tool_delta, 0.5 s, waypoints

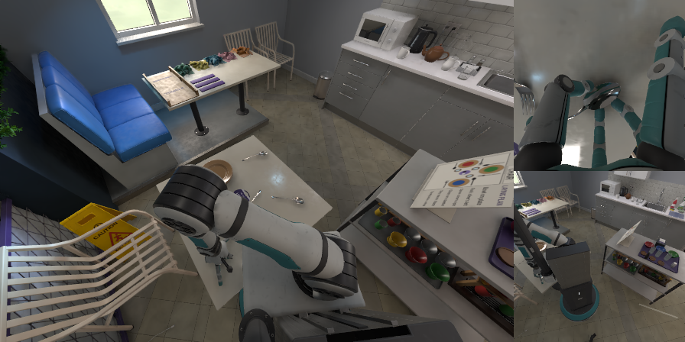R -176 927 156, 0 100 0, -99 0 17, 38, tips 0 -27 147, 110 -35 132, 16 23 146, -15 21 146, -109 -36 133. Base. Head -5 54. Camera 946, 0 81 59, 100 0 0

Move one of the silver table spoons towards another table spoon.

R500500432500500500485t500508497i491502508m497494498r502496498l511504508 B500500500
